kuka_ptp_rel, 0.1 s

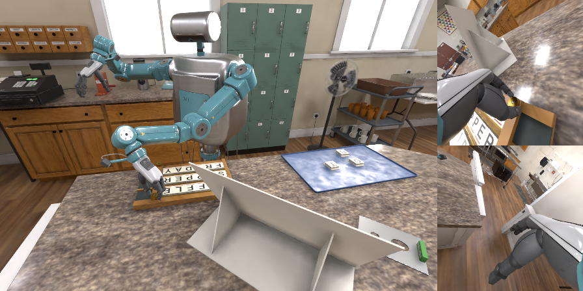R joints 68 73 -30 125 76 -97 42, 421 -343 314, 0 0 -100, 100 0 0, 96, tips 15 -12 123, 21 106 124, 4 106 125. L joints 56 -15 -9 50 -38 -115 104, 558 182 55, 0 -1 -100, 16 -99 1, 14, tips 15 -26 124, 15 -67 125, 7 -44 74. Torso joints 369. Base. Camera 864 675 542, -72 -51 -48, -57 82 -1

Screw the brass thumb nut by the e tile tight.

R: PTP_REL {A1 -0.13, A2 0.19, A3 0.09, A4 0.09, A5 0.10, A6 0.14, A7 0.00}
L: PTP_REL {A1 -1.73, A2 0.08, A3 -0.79, A4 3.30, A5 -0.67, A6 0.00, A7 -3.25}
L: GRIP(13.7)
L: SET_thumb({thumb_x -0.2, thumb_y -2.0, thumb_z 0.0})
